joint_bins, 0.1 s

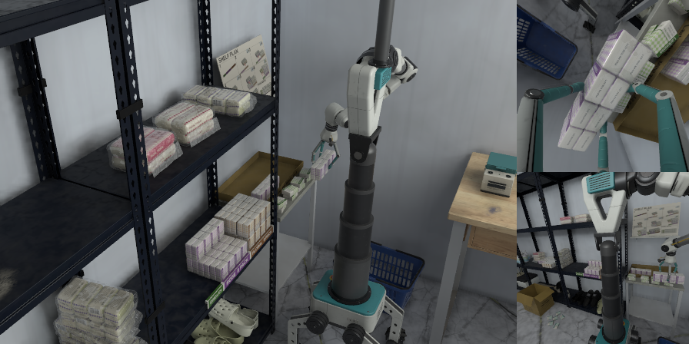R joints -14 71 -42 123 24 -55 60, 311 -377 801, 19 -2 -98, 98 0 19, 65, tips 0 -44 200, 31 19 199, -31 19 200. Torso joints 534. Base. Camera -543 1922 2117, 40 -77 -49, -89 -46 0

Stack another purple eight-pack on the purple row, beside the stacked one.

129 119 122 134 117 116 132 73 128 128 128 128 128 128 128 128 128 128 128 128 128
